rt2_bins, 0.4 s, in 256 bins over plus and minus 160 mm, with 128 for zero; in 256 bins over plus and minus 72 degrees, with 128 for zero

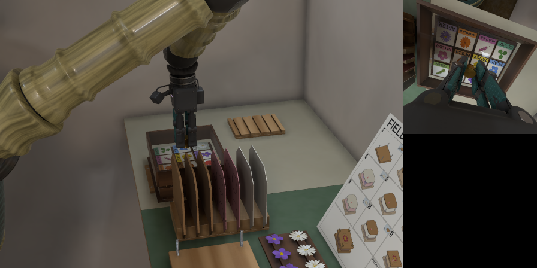R 639 -169 110, -1 0 -100, 59 81 -1, 20. Base. Camera -394 -1237 832, 64 63 -43, 69 -73 -4

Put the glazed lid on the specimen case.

0 128 128 119 128 128 128 230 128 128 128
